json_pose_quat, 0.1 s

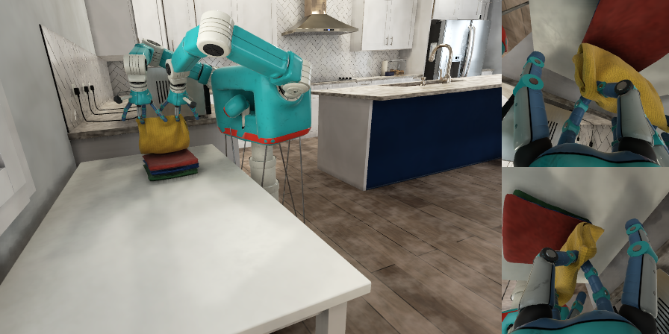R 456 -161 218, -6 -33 -94, -50 -80 32, 2, tips 0 -19 120, 75 0 122, 0 -3 121, -83 0 119. L 324 -133 218, -10 -51 -85, 48 73 -49, 2, tips 0 22 121, 76 0 122, 0 7 120, -75 0 122. Base. Camera 762 1000 374, -54 -78 -32, -81 58 -6
{"right": {"position": [0.456, -0.161, 0.218], "rotation": [0.171, 0.950, -0.261, 0.013], "gripper": 0.002, "thumb": [0.000, -0.019, 0.120], "index": [0.075, 0.000, 0.122], "middle": [0.000, -0.003, 0.121], "ring": [-0.083, 0.000, 0.119]}, "left": {"position": [0.324, -0.133, 0.218], "rotation": [0.022, 0.253, 0.929, -0.270], "gripper": 0.002, "thumb": [0.000, 0.022, 0.121], "index": [0.076, 0.000, 0.122], "middle": [0.000, 0.007, 0.120], "ring": [-0.075, 0.000, 0.122]}, "base": [0.000, 0.000, 0.000]}

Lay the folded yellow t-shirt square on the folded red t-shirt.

{"right": {"position": [0.457, -0.156, 0.215], "rotation": [0.171, 0.950, -0.262, 0.013], "gripper": 0.000, "thumb": [0.000, 0.008, 0.103], "index": [0.075, 0.000, 0.121], "middle": [0.000, -0.037, 0.081], "ring": [-0.085, 0.000, 0.117]}, "left": {"position": [0.325, -0.128, 0.214], "rotation": [0.022, 0.253, 0.930, -0.265], "gripper": 0.000, "thumb": [0.000, -0.006, 0.103], "middle": [0.000, 0.039, 0.082], "ring": [-0.076, 0.000, 0.122]}}
